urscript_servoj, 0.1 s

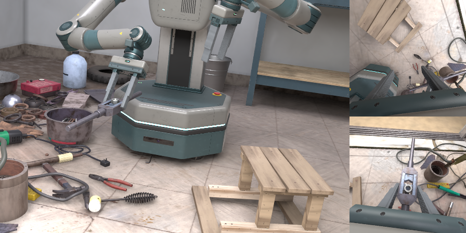R joints 50 22 -71 105 19 -95 78, 662 -86 361, 57 -11 -81, -17 -98 1, 58. L joints 75 41 -62 96 91 -104 120, 616 225 559, -9 -19 -98, 92 -40 -1, 92. Torso joints 267. Camera 2008 355 780, -94 -16 -30, -20 97 11
servoj([0.8807, 0.3829, -1.2321, 1.8375, 0.3399, -1.6645, 1.3664]) # right
rq_move(140) # right
servoj([1.3135, 0.7139, -1.0764, 1.6696, 1.5891, -1.8095, 2.0906]) # left
rq_move(73) # left
set_torso([0.267])

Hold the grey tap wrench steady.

servoj([0.9164, 0.4178, -1.2553, 1.9198, 0.3991, -1.5958, 1.2361]) # right
rq_move(160) # right
servoj([1.3155, 0.6859, -1.0905, 1.6532, 1.6063, -1.7806, 2.0964]) # left
